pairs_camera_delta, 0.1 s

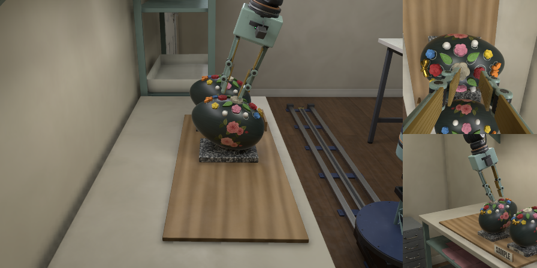R 101 -144 1110, -29 81 51, -94 -33 -1, 42. Base. Camera 1446, -1 -90 -43

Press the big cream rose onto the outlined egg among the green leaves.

position x=+0 y=+1 z=+1 rotation rx=+0.1 ry=-0.1 rz=+0.3
